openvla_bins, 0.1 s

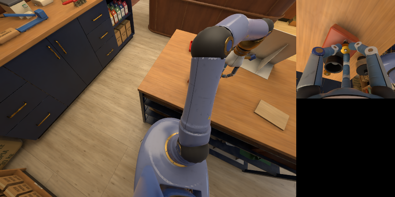R 433 -149 643, 0 47 88, -48 78 -41, 20, tips 0 -19 146, 18 7 146, -13 11 146. Base. Head 8 62. Camera 628, 0 -47 -88

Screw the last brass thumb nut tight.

128 126 124 128 128 128 41 128 127 128 128 128 128 128 128 128 128 128 128 128 128
